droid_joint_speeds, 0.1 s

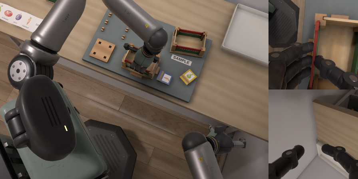R joints 127 45 -128 133 -74 -40 41, 574 -284 236, 76 -22 -62, -37 63 -68, 27, tips 0 -23 145, 23 102 129, 0 21 146, -23 102 129. L joints 114 26 -126 108 -71 26 21, 445 186 112, -25 13 -96, 79 61 -12, 0, tips 0 9 144, 23 -7 146, 0 -7 146, -23 -7 146. Torso joints 727. Base. Camera 204 -191 1235, 15 25 -96, 86 -52 0

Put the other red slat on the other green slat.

[0.00, 0.00, 0.00, 0.00, 0.00, 0.00, -0.01, 0.79, 0.000, 0.000, 0.000, 0.000, 0.000, 0.000, 0.000, 0.000, 0.000, 0.000, 0.000, 0.000, 0.08, 0.36, 0.07, 0.28, 0.17, -0.20, 0.03, 1.00, 0.000, 0.000, 0.000, 0.000, 0.000, 0.000, 0.000, 0.000, 0.000, 0.000, 0.000, 0.000, 0.000, 0.000, 0.000, 0.00]
